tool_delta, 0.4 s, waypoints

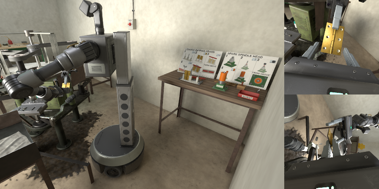R -678 482 1194, 19 50 -84, 12 -87 -49, 8. L -662 520 1129, -20 37 91, 98 0 21, 79. Base. Camera 1330, 0 44 90, 100 0 0

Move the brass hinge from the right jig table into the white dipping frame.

R500501485500500500492 L512481415504494505500 B500500500
